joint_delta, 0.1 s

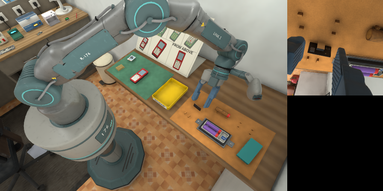R joints -27 61 68 -23 77 161, 604 185 39, -18 -52 -84, 85 -51 13, 46. Torso joints 246. Base. Camera 485 -205 627, -24 53 -81, 96 25 -11

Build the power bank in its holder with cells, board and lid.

R503501522496479507500 B500500500
